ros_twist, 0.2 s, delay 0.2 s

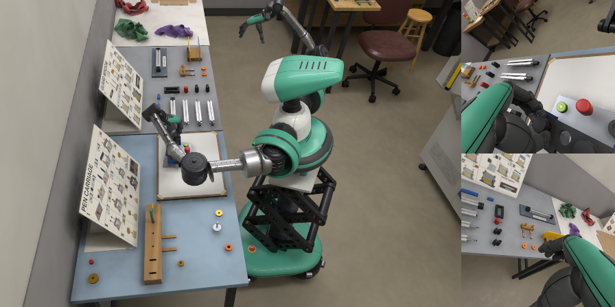R 404 -459 329, 0 1 -100, 100 0 0, 96, tips 15 -12 123, 21 106 124, 4 106 125, -13 107 122, -28 104 102. L 539 120 98, 1 1 -100, 25 97 1, 18, tips 16 -30 124, 23 -63 125, 7 -63 125, -10 -43 56, -22 -41 51. Base. Camera -90 1158 1286, 22 -64 -73, -92 -38 6

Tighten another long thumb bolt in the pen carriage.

right_twist: {linear: {x: 0.000, y: 0.000, z: 0.000}, angular: {x: 0.00, y: 0.00, z: 0.00}}
right_gripper: {position: 0.096}
right_thumb: {thumb_x: 0.000, thumb_y: 0.000, thumb_z: 0.000}
right_index: {index_x: 0.000, index_y: 0.000, index_z: 0.000}
right_middle: {middle_x: 0.000, middle_y: 0.000, middle_z: 0.000}
right_ring: {ring_x: 0.000, ring_y: 0.000, ring_z: 0.000}
right_little: {little_x: 0.000, little_y: 0.000, little_z: 0.000}
left_twist: {linear: {x: 0.001, y: 0.000, z: 0.004}, angular: {x: 0.00, y: -0.02, z: -1.40}}
left_gripper: {position: 0.003}
left_thumb: {thumb_x: 0.000, thumb_y: 0.000, thumb_z: 0.000}
left_index: {index_x: 0.000, index_y: 0.000, index_z: 0.000}
left_middle: {middle_x: 0.000, middle_y: 0.000, middle_z: 0.000}
left_ring: {ring_x: 0.000, ring_y: 0.000, ring_z: 0.000}
left_little: {little_x: 0.000, little_y: 0.000, little_z: 0.000}
cmd_vel: {linear: {x: 0.000, y: 0.000}, angular: {z: 0.00}}
